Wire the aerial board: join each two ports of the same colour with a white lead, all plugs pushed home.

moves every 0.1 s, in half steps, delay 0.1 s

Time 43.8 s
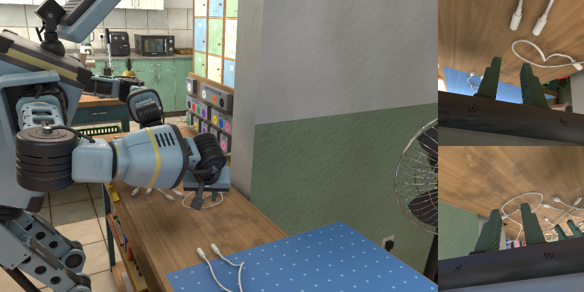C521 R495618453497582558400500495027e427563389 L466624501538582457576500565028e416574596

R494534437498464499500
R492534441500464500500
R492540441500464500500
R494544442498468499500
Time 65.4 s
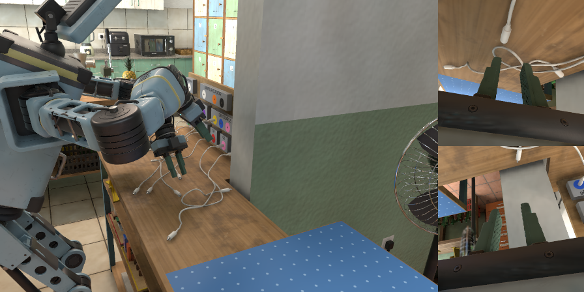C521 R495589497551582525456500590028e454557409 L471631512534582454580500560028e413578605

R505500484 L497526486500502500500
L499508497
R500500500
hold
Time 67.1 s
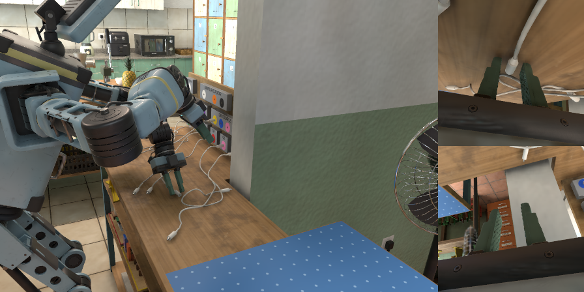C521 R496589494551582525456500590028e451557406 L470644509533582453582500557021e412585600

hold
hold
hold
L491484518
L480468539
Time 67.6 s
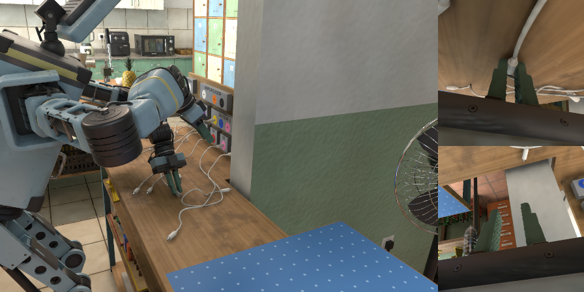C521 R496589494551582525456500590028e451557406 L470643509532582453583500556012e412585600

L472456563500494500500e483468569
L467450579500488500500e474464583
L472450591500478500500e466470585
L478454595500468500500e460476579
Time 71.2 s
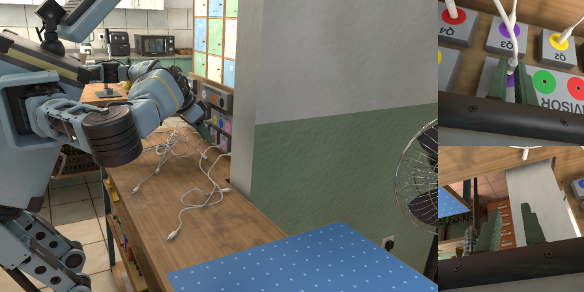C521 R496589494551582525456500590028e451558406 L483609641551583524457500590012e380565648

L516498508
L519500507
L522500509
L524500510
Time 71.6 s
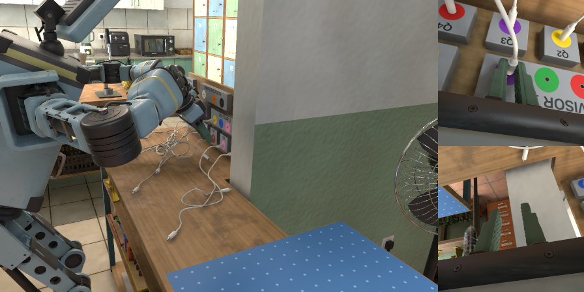C521 R496589494551582525456500590028e451558406 L485609642550583524457500590012e382565647

L522500509
hold
L521500508
L510500504
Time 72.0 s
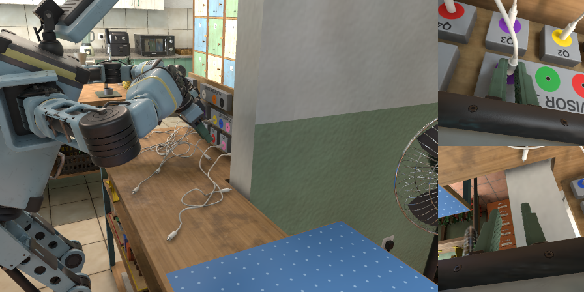C521 R495589494551582525456500590028e451558406 L485609642548584524457499590012e384565645

L498500499
L495500497
hold
hold
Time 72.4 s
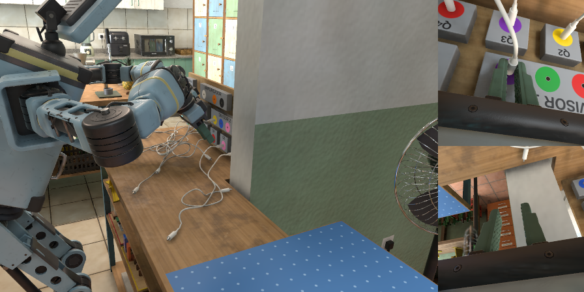C521 R496589494551582525456500590028e451558406 L485609642551583524457500590012e382565647

L498498496500500500516
Le499492502
hold
hold
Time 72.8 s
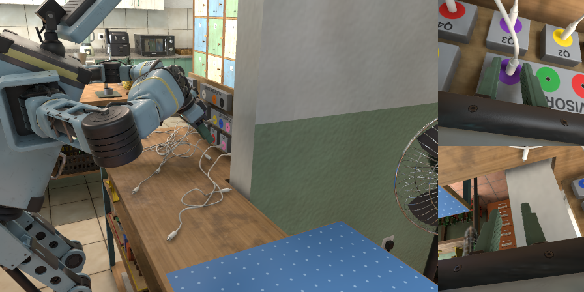C521 R496589494551582525456500590028e451558406 L485609642551582525457500590028e382565647

L500502500
L494490494499502502500
L482468484
L475452472503508507503
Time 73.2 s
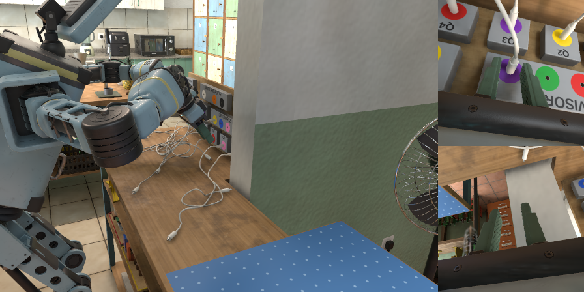C521 R496589494551582525456500590028e451558406 L484607641551583524458500591028e381564647

L473450460508520514500
L476458452512526519500
L481468451514528518500
L486480447516528520500
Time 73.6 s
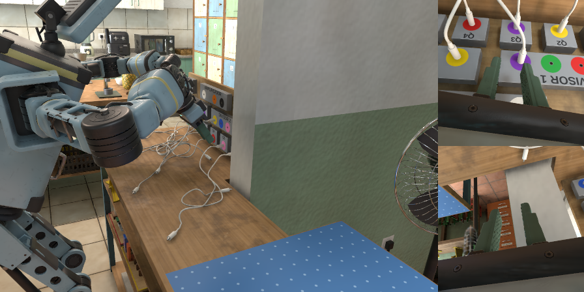C521 R496589494551582525456500590028e451558406 L478598632545586522472490595031e381558648

L488488443516528520500e527474479
L491498443517528518500e528478478
L494508442520528517500e530484474
L496520439521528515500
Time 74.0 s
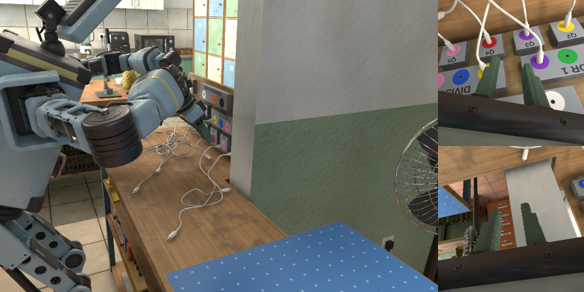C521 R496589494551582525456500590028e451558406 L476596620538589525495475597031e386553644

L498530440522528514500
L499544441522528514500
L503550443523528512500
L505560447525526509500
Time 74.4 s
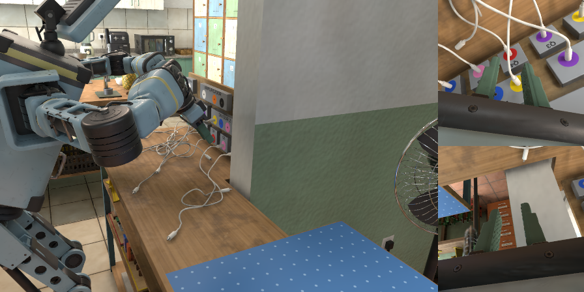C521 R496589494551582525456500590028e451557406 L475603607535588532519460589031e393553637

L508566453526526507500e535516463
L511574460525524506500e533522462
L513580468524524503500e531532462
L514576481518518502500e524536470
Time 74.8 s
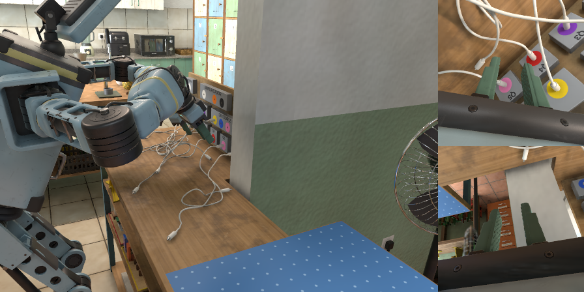C521 R496589494551582525456500590028e451558406 L477618597538583542537445575031e401558629

L515564495e515532479
L513540501
hold
hold
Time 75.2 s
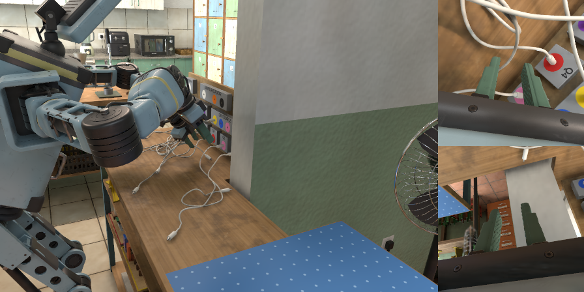C521 R496589494551582525456500590028e451558406 L480630596540580544542441569031e405564624

hold
hold
L517520503500500500495
L533540507
L530542509
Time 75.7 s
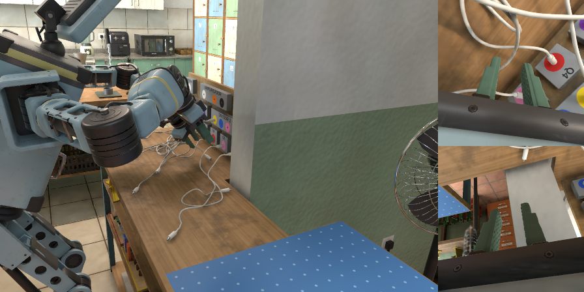C521 R496589494551582525456500590028e451558406 L481631596540580544542441569026e406565623

L519528512
L510516511
L506508506
L502504501
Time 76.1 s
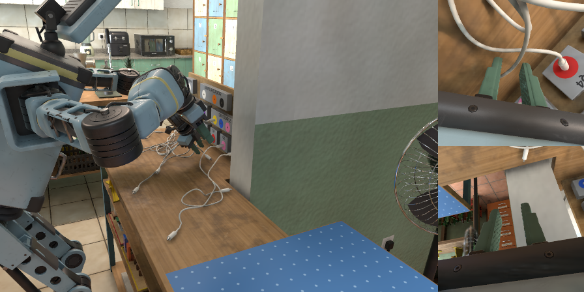C521 R496589494551582525456500590028e451558406 L486638598540580544542441569026e407570620

hold
L500502500500500500474
hold
L500500500
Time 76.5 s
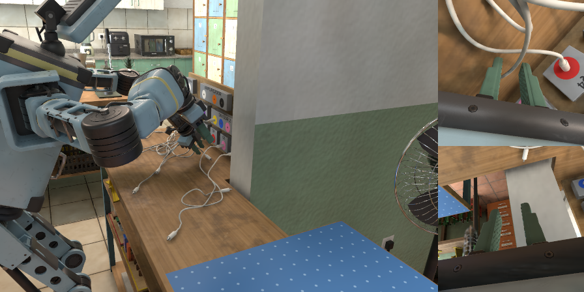C521 R496589494551582525456500590028e451558406 L486639598540580544542441569017e407570620

hold
hold
hold
L497500498
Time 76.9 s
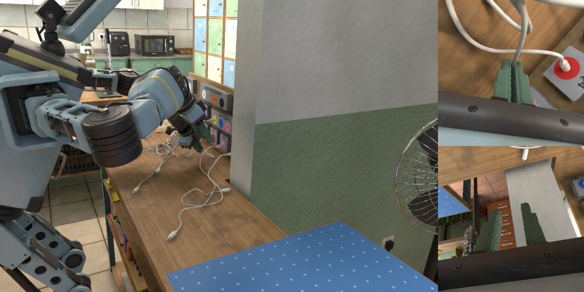C521 R496589494551582525456500590028e451558406 L486639598540580544542441569003e407570620

L482498491
L467496482
L455496470488496500500
L451496458476492501500e485496524
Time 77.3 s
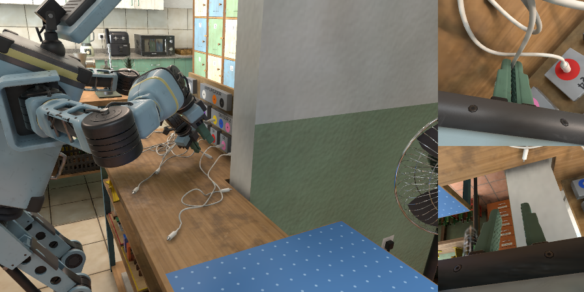C521 R496589494551582525456500590028e451558406 L483638596540580544542441569003e406570621

L459498453470490503500
L469498452467490503500
L476504452467488500500
L484504450466488498500
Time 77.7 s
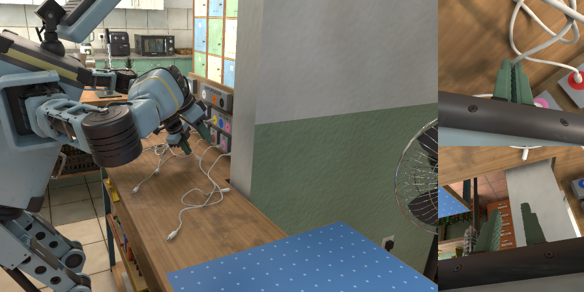C521 R496589494551582525456500590028e451558406 L474638586536588529537457583003e403571626

L487506449467486496500
L491506447468486494500
L493508446468486494500
L497510444469486493500e494524499
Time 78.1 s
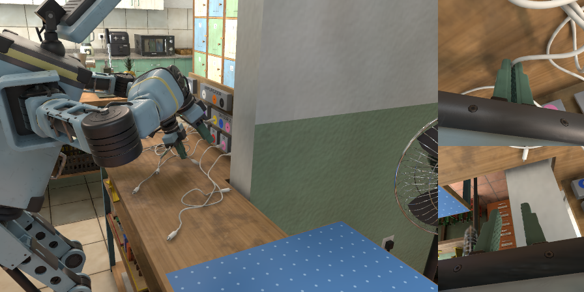C521 R496589494551582525456500590028e451558406 L470639575537592510527479594003e401576628

L499516438472486492500
L500518432476488492500
L499520441486492496500
L500516458497498498519
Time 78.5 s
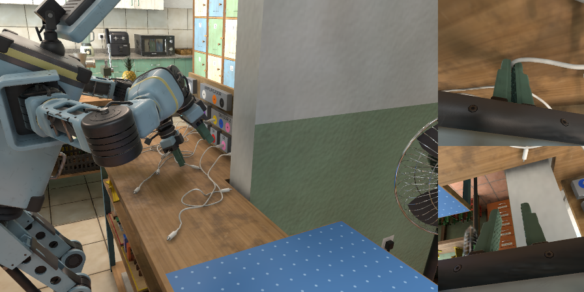C521 R496589494551582525456500590028e451557406 L470642562541591495516498599003e400583625

L499508478
L500502493500500500500
hold
L500498500500500500506
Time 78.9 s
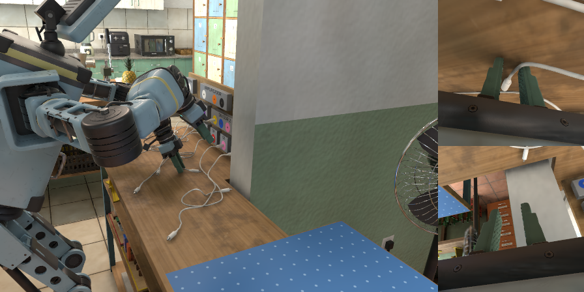C521 R496589494551582525456500590028e451557406 L470644556542591494515499599022e402585622

L500482500
L500460500
L500438500e506464509
L500432500e506458509
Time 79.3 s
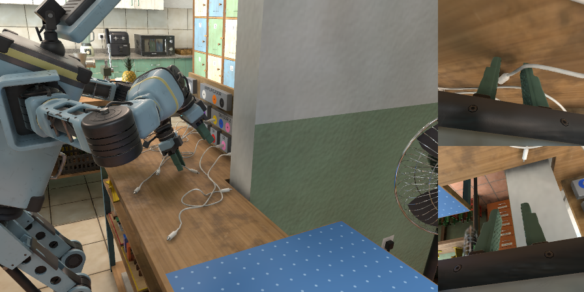C521 R496589494551582525456500590028e451557406 L470640556542590494515499599028e402583622

L500454500
L500484500
hold
hold
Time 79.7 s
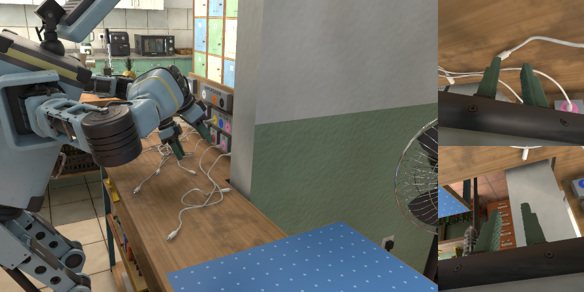C521 R496589494551582525456500590028e451557406 L470630556542590494515499599028e403577623

L493476507
L482452517498496499500
L472442534499482497500
L463446548499468497500
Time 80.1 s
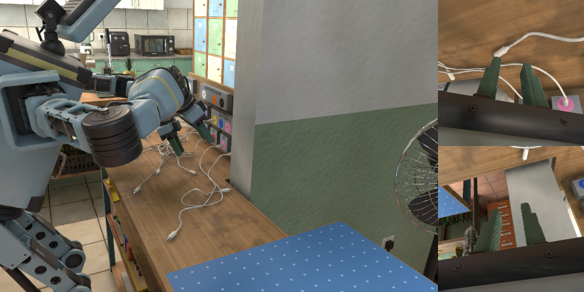C521 R496589494551582525456500590028e451557406 L468625558543590494514500599028e402575626

L460452560500462496500e473474540
L460460567500462496500e467478541
L459468576500462496500e461482544
L460472583500462496500e455484545
